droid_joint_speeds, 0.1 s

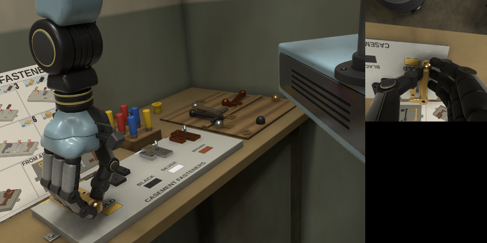R joints -88 42 -13 117 29 18 -86, 190 583 65, 2 9 -100, -74 67 5, 10, tips 0 -18 175, 30 16 178, 0 15 178, -30 14 177. Torso joints 620. Base. Camera -372 403 401, 94 -1 -35, -6 -99 -11

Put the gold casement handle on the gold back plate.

[0.03, 0.04, 0.03, -0.01, 0.01, -0.03, -0.01, 1.00, 0.000, 0.000, 0.000, 0.000, 0.000, 0.000, 0.000, 0.000, 0.000, 0.000, 0.000, 0.000, 0.000, 0.000, 0.000, 0.00]
